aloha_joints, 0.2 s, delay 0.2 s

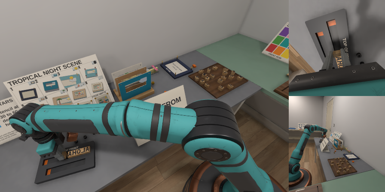R joints -43 29 73 9 83 153, 666 614 46, -16 6 -98, 92 -36 -17, 24. Base. Camera 253 432 632, 57 -37 -73, -59 -80 -6
[-0.753, 0.507, 1.266, 0.156, 1.443, 2.670, 0.22, 0.000, 0.000, 0.000]

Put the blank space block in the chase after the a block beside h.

[-0.751, 0.506, 1.275, 0.156, 1.436, 2.667, 0.00, 0.000, 0.000, 0.000]
